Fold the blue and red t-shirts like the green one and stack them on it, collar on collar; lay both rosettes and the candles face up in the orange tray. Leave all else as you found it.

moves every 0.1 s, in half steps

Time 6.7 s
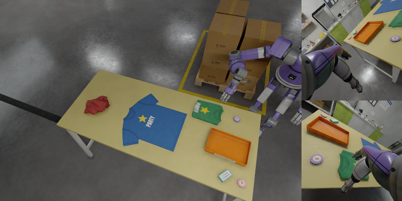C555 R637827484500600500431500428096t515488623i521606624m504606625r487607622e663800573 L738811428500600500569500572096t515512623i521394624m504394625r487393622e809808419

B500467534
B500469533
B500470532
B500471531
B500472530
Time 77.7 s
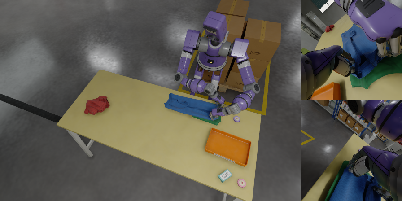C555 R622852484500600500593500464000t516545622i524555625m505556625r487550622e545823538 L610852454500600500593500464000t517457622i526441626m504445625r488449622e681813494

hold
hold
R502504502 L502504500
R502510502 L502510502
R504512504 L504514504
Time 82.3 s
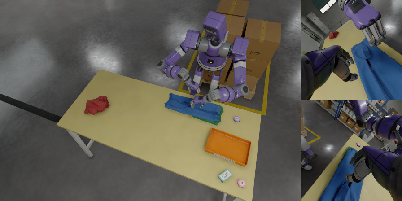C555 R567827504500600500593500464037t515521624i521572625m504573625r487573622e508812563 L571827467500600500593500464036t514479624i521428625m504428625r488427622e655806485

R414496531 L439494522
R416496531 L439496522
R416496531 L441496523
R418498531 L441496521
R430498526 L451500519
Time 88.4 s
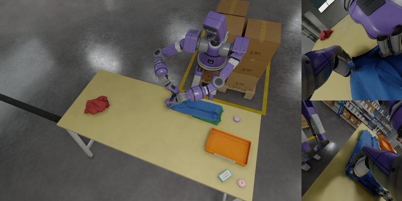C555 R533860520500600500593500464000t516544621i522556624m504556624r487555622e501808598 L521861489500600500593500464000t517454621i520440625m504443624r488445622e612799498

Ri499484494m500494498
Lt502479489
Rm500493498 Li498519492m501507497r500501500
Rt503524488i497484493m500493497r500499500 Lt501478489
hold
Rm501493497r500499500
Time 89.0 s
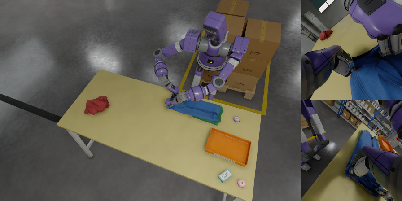C555 R533860520500600500593500464000t514544622i519556624m504555624r487553622e501808598 L521861489500600500593500464000t518454621i522440626m504445624r488447622e612799498

Ri500483493 Li498520492r500501500
hold
R500502500 L500500500
R500492500 L502490498m500507497
R502480498 L504478496
R508466496 L508464496e517474475
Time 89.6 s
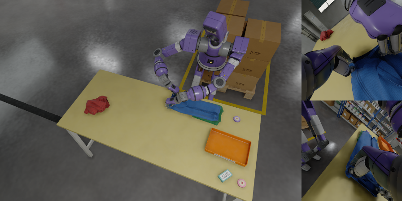C555 R534858520500600500593500464000t514544622i518556625m504555624r487552622e501807598 L522858489500600500593500464000t517454621i520440626m503445624r488448622e613798497

R512456495r500499500 L512456497m501507497e522466469
R516454493502500502500 L516454493500500502500e528470470
R520454493 L519456491502500504500
R523458491502500504500 L521456491504500504500
R525460489502500506500 L525460491504500506500
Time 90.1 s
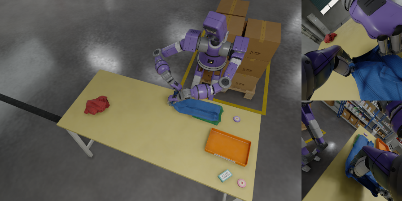C555 R538846518497600501593503464000t514544622i518556625m504555624r487551622e499805594 L527846487497600501593503464000t517454621i520440626m504445624r488448622e621792489

R529462490504500506500 L527462490504500506500
R529466490504500506500 L529466488504500506500
R523474491504500506500 L523474491502500506500
R514484493 L514484493502500504500t502478489
R508492496500500502500 L506492496
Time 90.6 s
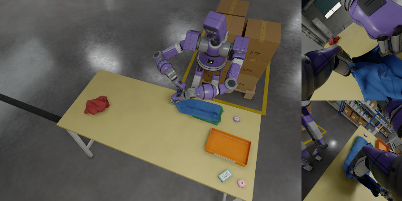C555 R544839516492600503593508464000t514544622i518556625m504555624r487551622e500806587 L532839485492600503593508465000t517454621i520440626m504445624r488448622e630790485

hold
Lt502477488i500521491r500501500
Lm501508496
hold
hold
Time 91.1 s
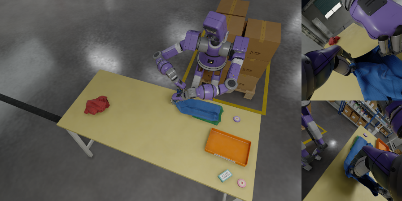C555 R544839516492600503593509464000t514544622i518556625m504555624r487551622e500806586 L532839485492600503593508464000t520453621i527441626m505448623r488449622e630790484

Li493520492
hold
hold
Li500522491
hold
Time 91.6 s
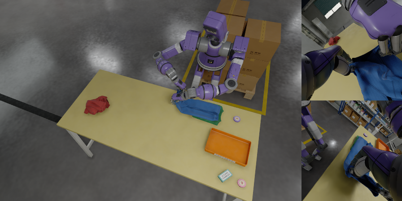C555 R544839516492600503593509464000t514544622i518556625m504555624r487551622e500806587 L532839485492600503593508464000t520452621i522440626m505448623r488449622e630790484

hold
Lm500504498r500501500
Lt498478488
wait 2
R508492498502500502500 L508492498500500502500
R516482497502500504500 L516482495502500504500
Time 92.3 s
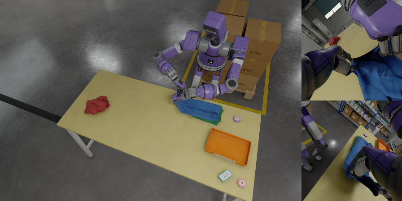C555 R545838516491600504593510464000t514544622i518556625m504555624r487551622e500806586 L533838485491600503593509464000t521452621i525440626m505451622r488450622e631790484

R526472494502500506500 L527472492502500506500
R533466490502500506500 L533466490502500506500
R537464488504500506500 L537462488504500506500e545486483
R541464488504500506500 L539464486504500508500
R545468487504500508500 L543470486504500508500
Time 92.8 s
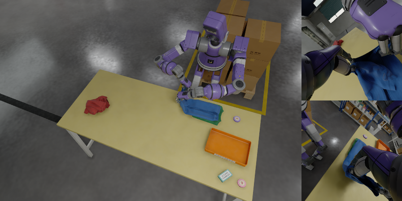C555 R554829513485599506592516464000t514544622i518556625m504555624r487551622e502807574 L542829482485599505592516465000t521452621i525440626m505451622r488450622e642788480

R545472487504498508500 L545474487504500508500
R549476485504500508500 L549476483504502508500
R549482483504500508500 L549482483506502508500
R551486483504500508500e526492433 L549488481506500508500
R551490483504500508500e520478437 L549490481504500508500
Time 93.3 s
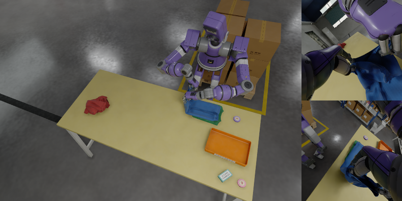C555 R566824509477597509590524465000t514544622i518556625m504555624r487551622e508807556 L554824477477597509590524465000t521452621i525440626m505451622r488450622e656790479

R551490483504500508500e520470439 L551490483504500508500
R551492481502500508500e524468439 L553492483504500508500
R551494481502500508500e529476444 L551496481504500508500
R553496481504500508500e533474444 L551496481504500508500
R551498481504500508500e533470446 L551498481504500508500
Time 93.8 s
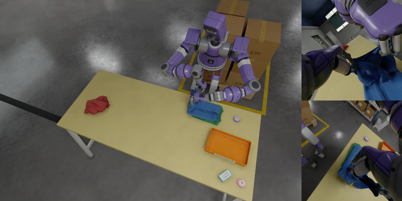C555 R580822504469594512588533466000t514544622i518556625m504555624r487551622e515800541 L568822473469595511588533466000t521452621i525440626m505451622r488450622e670793480

R551500481504500508500e539476448 L553502481504500508500
R551504481504500508500 L549506479504500508500
R551508481502500508500 L549510479504500508500
R551514481502500508500 L549514479506500508500
R547516481502500508500e542486464 L549516481504500508500e535510514
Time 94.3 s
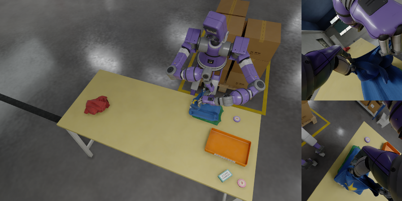C555 R593824499462591515585541467000t514544622i518557625m504555624r487551622e527796529 L581824467462591514585541467000t521452621i525440626m505451622r488450622e681796485

R547520481504500508500e538472464 L547520481504500508500e533508514
R547520481504498508500e538468466 L545522481504500508500
R547522481502500506500e542470468 L545522481504500508500
R545524481502500506500e546482473 L547526479504500508500
R543528480504500508500 L543528480504500508500
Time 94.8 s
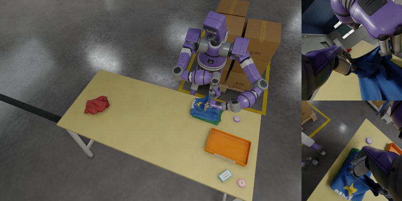C555 R605830494455588518582548469000t514544622i518557625m504555624r487551622e538789520 L593830462455588517582548469000t521452621i525440626m505451622r488450622e689799489

R541530478504500508500 L541530478504500508500m500503499
R539534478502500508500 L539534478504500508500
R535536480502500508500 L535536478504500508500
R535536480502500508500e549494485 L533538480504502508500
R535538480502500506500e547484485 L533540480504500506500
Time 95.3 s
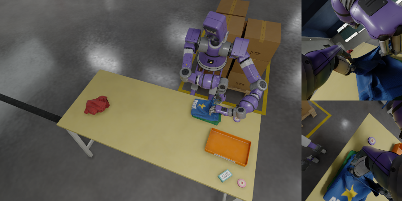C555 R614839488448583520578555470000t514544622i518557625m504555624r487551622e552790515 L602839457448583520577556470000t521452621i525440626m504451622r488450622e691804492

R533538480502498506500e547492489 L531540482502500506500
R529540484502498504500e546506495 L531540482502500506500
R523534487502500504500 L523534485
R517526491 L517526491502500502500
R508514496 L508514496i495522491
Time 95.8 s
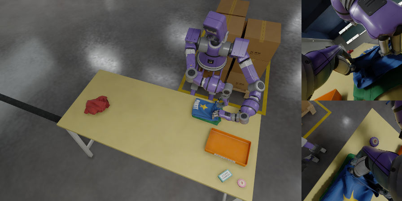C555 R620847485445581522575559471000t514544622i518557625m504555624r487551622e563790514 L608847453445581521575559471000t521451621i525440626m504451622r488450622e688808493

R502504498 L502504498
hold
Lr500501500
Lm500503498
R502500500 L502500498
R508502498500500502500 L506502494
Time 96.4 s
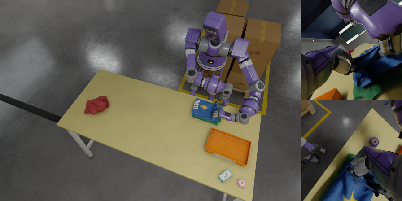C555 R620848485445581521576559471000t514544622i518557625m504555624r487551622e563791514 L608848453445581521575559471000t521451621i527441626m504451622r488451622e688808493

R512504497500500504500 L510504493500500502500
R514504495502500504500 L512504493502500504500
R512504495 L512504495
R512502497502500502500 L512502495502500502500
R510502499t504522489i502483493 L510502495t498481490i493520492m501502499r500499500
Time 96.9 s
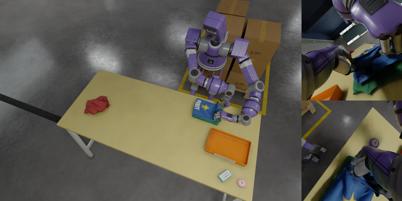C555 R624848483443579522574561472000t514544622i518557625m504555624r487551622e568790514 L611848452443579522574561471000t521451621i527441626m504451622r488451622e687808493

R510500499500500502500t503512495i502489496m500496498r500502500 L508502494500500502500t496491497i493514495m500499501r500497500
R506500496t501497501i501499499m500502500r500507500 L506500496t495507502i495505498m500492503r500493500
R506498496t500491502i499503500m500504501r500508500 L504498498t495514503i497500499m500490503r500493500
R506498498t500488502i500505500m500506501r500508500 L504498498t496516503i498501498m500491502r500493500
R506498498t500489502i500505501 L506498498t497515502i498496499m500493500r500494500
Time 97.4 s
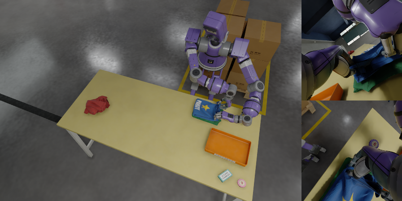C555 R625848483443579522574562472011t515534624i521560625m504560625r487560622e571790514 L613848451443579522573562471009t515465624i521442625m504440625r488442622e687808493

R504498498t500493501i500505500m500505500r500505500 L506498498t499506501i499496500m500496500r500495500
R504498498t500497500m500503500 L504498498t500503500i500496501m500497500r500495500
R504500498t500497500i500504500m500504500r500504500 L504498498t501502500i501495501m500497500r500495500
R504500498 L506498496m500497500r500496500
R506498498t500496500i500504500m500504500r500504500 Lt500503500i500497500m500497500r500497500
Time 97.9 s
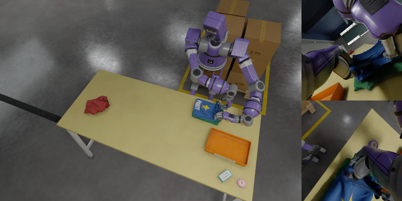C555 R627848482443579522573562472023t515528624i521566625m504566625r487566622e572790514 L614848450443579522573562471022t515472625i521435626m504435625r488434622e688808493

R506498498 L504498498t500503500i500497500m500496500r500497500
R504498498 L504498500t500503500m500497500
Lr500498500
hold
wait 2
R512496495t500499500i500501500m500501500r500502500 L510496495t500501500i500498500m500499500r500499500
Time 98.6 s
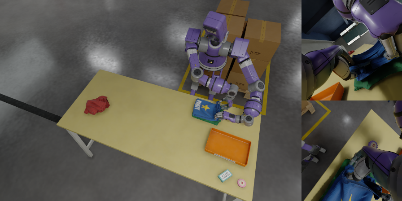C555 R627848482443579522574562472028t515525624i521568625m504568625r487569622e573789513 L615847450443579522573562471028t515475625i521432626m504431625r488431622e688808493

R525488491498500498500t500497500i500503500m500503500r500503500 L523488491498500496500t500502500
R531474490496500492500t500496500i500504500m500504500r500504500 L537476486496498492500t500504500i500496500m500497500r500497500
R525462491495500488500i500502500 L541466486497494488500t500502500i500499500m500498500r500498500e540466500
R510456497493502484500t500497500i500502500m500502500r500502500e470482492 L535460490495488484500t500503500i500497500m500497500r500497500
R494456504493504482500i500502500m500502500r500502500e446478491 L524462497493482480500i500499500
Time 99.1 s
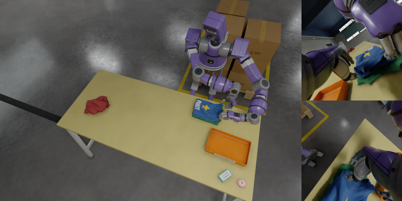C555 R633841480449584519578554469036t515521624i521572625m504572625r487573622e574786513 L623841447449584517580554473034t515478625i521428626m504428625r488428622e696801494

R486458507493506480500e436474492 L518466503495476480500t500503500i500498500m500498500r500498500
R483462509493506482500t500499500e436472496 L514470505495474482500
R483466509493508482500e438478500 L512472507497474484500i500498500m500499500r500499500
R481470511493508484500e442480503 L508474506497474484500m500499500
R477472509495508486500e444478505 L506474506499472484500
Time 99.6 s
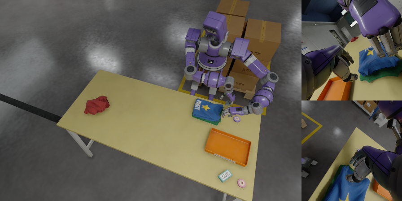C555 R630831482465592516584538461039t514520624i521574625m504574625r487574622e558780512 L627834448462592504592538491039t515480625i521426626m504426625r488426622e709792500

R473474508495510486500e441482509 L506474506499472484500
R469478510495512486500e439494512 L506476508501472484500
R463478510493514486500 L506476506501472486500
R457478512493518488500 L506476506503472486500
R449478511493520488500 L506474506503472486500
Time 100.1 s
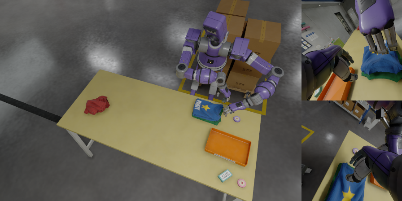C555 R621825485479597512582525449039t514520624i521574625m504574625r487574622e541778516 L630827449476597496596525516040t515481625i521425626m504426625r488426622e717783504

R443480513493522488500 L504478508503472486500
R437482512493524490500e430514538 L504478508503472486500
R433482512492526492500 L504480506505472488500
R433486512494526492500 L504482506505474490500
R431486510494526492500 L504484506505474490500
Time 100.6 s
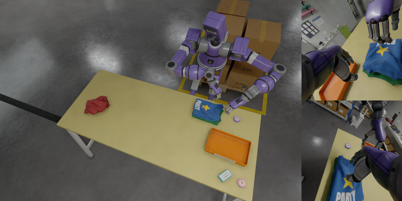C555 R606820488491599509571513431039t514520624i521574625m504574625r487574622e523780526 L631822451488599494591513540040t515481625i521425626m504426625r488426622e719779505

R433488510494526494500 L502486506504476492500
R433490512494526496500 L502486504504476492500
R433492512494526496500 L502488504504478494500
R431494510494526498500 L502490506504480494500
R433494510494526498500 L502492506504480494500
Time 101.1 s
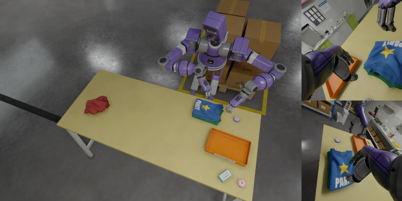C555 R588818491497600504553505415039t514520624i521574625m504574625r487574622e508781540 L632819452495600497581506558040t515481625i521425626m504426625r488426622e718777505

R433494510496526498500e459492554 L502492506504480494500
R433496510496526498500e461490556 L502492504502480496500
R431498510496526500500 L502494504502480496500
R433498510498526500500 L504494504502482498500
R446498507498522500500 L502496504502486498500
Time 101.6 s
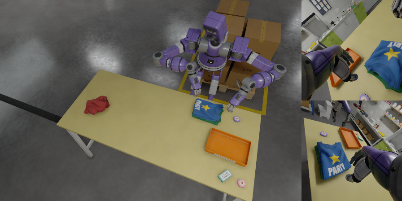C555 R570817493500600501531501405039t514520624i521574625m504574625r487574622e499780555 L633817454499600499569501572040t515481625i521425626m504426625r488426622e718777504

R462500504498516500500 L502498504502490498500
R480502503
L500500500500498500500
R500500500
hold
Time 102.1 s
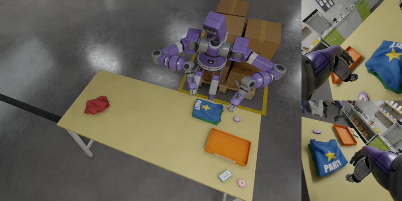C555 R565816494500600500524500403039t514520624i521574625m504574625r487574622e497780559 L633816454500600500566500575040t515481625i521425626m504426625r488426622e717777503

hold
B500499500
B500497500
B500496500
B501494500
B501492500
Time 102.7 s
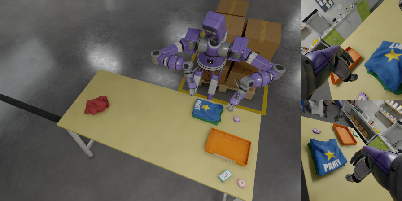C555 R564816494500600500524500403039t514520624i521574625m504574625r487574622e495780560 L631816455500600500566500575040t515481625i521425626m504426625r488426622e716777504

B501491500
B501489500
B501487500
B501486500
B502484500
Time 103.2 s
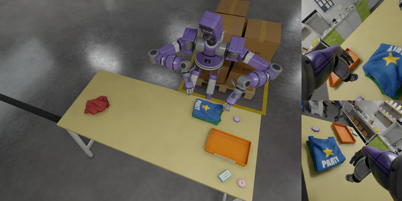C555 R558816496500600500524500403039t514520624i521574625m504574625r487574622e489780561 L625816456500600500566500575040t515481625i521425626m504426625r488426622e710777505

B502482500
B502481500
B502479500
B502478500
B502476501
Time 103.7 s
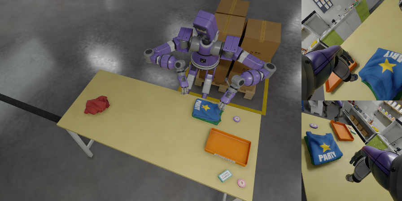C555 R548816499500600500524500403039t514520624i521574625m504574625r487574622e479780564 L616816459500600500566500575040t515481625i521425626m504426625r488426622e700777508

B503475501
B503473500
B503472500
B503471500
B503470500
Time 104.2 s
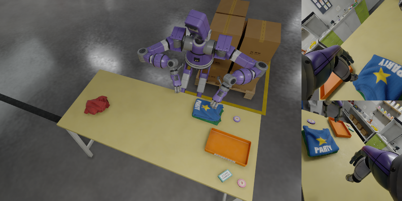C555 R534816502500600500524500403039t514520624i521574625m504574625r487574622e465780567 L602816463500600500566500575040t515481625i521425626m504426625r488426622e686777512

B503469500
B503467500
B503466500
B503465500
B504464500
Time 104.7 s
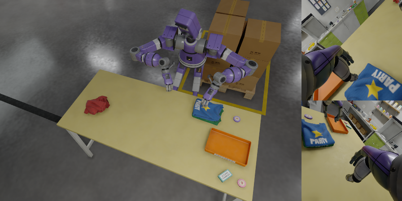C555 R517816507500600500524500403039t514520624i521574625m504574625r487574622e449780572 L585816467500600500566500575040t515481625i521425626m504426625r488426622e669777517

B504464501
B504463501
B503462500
B504460500
B504460500
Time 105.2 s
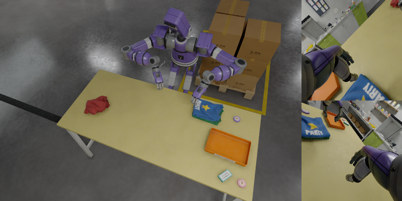C555 R498816512500600500524500403039t514520624i521574625m504574625r487574622e429780577 L566816473500600500566500576040t515481625i521425626m504426625r488426622e650777522

B504459500
B504460500
B504458500
B504458500
B504458500
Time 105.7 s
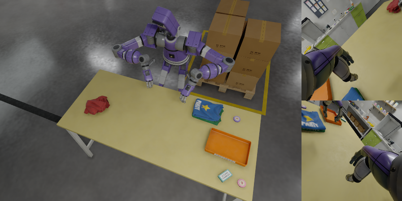C555 R477816518500600500524500403039t514520624i521574625m504574625r487574622e408780583 L545816479500600500566500576040t515481625i521425626m504426625r488426622e629777528

B504458501
B504458501
B504457500
B505457500
B505457500
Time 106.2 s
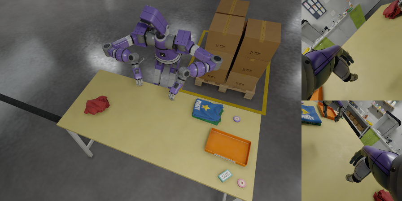C555 R456816524500600500525500403039t514520624i521574625m504574625r487574622e387780589 L524816485500600500565500576040t515481625i521425626m504426625r488426622e608777534

B504457500
B504457500
B504458501
B504459501
B504459500
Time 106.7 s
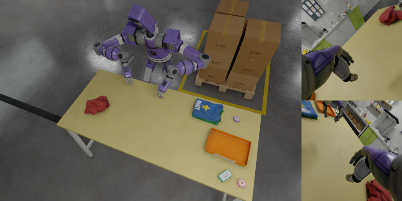C555 R434816530500600500525500403039t514520624i521574625m504574625r487574622e365780595 L502816490500600500565500576040t515481625i521425626m504426625r488426622e586777540

B504459500
B504459500
B504459500
B504461500
B504462500
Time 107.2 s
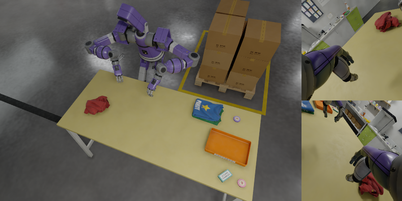C555 R414816535500600500525500403039t514520624i521574625m504574625r487574622e345780600 L482816496500600500565500576040t515481625i521425626m504426625r488426622e566777546

B504463500
B504463500
B503464501
B503466501
B503466500
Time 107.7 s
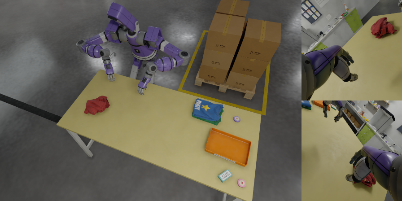C555 R395816540500600500525500403039t514520624i521574625m504574625r487574622e326780605 L463816501500600500565500576040t515481625i521425626m504426625r488426622e547777551

B503467500
B503469500
B503470500
B503471500
B503472500
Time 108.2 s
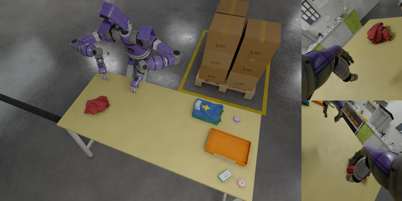C555 R380816544500600500525500403039t514520624i521574625m504574625r487574622e311780609 L448816505500600500565500576040t515481625i521425626m504426625r488426622e532777555

B503474500
B503476500
B502477501
B502478501
B502479500
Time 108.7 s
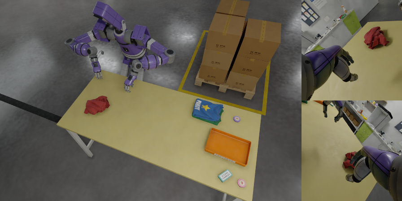C555 R367816548500600500525500403039t514520624i521574625m504574625r487574622e298780612 L435816509500600500565500576040t515481625i521425626m504426625r488426622e519777559

B502482500
B502483500
B501484500
B501486500
B501488500
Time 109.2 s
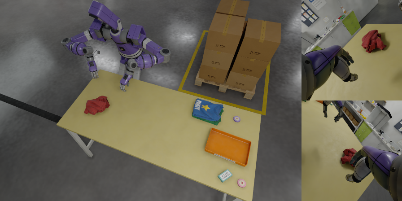C555 R358816550500600500525500403039t514520624i521574625m504574625r487574622e290780615 L427816511500600500565500576040t515481625i521425626m504426625r488426622e511777561

B501490500
B501491500
B501493500
B501495500
B500496500
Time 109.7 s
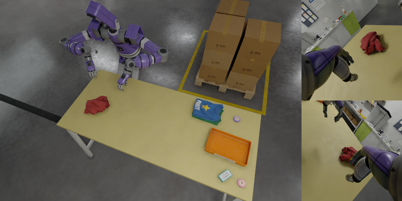C555 R354816551500600500525500403039t514520624i521574625m504574625r487574622e285780616 L422816512500600500565500576040t515481625i521425626m504426625r488426622e507777562

hold
hold
hold
hold
hold
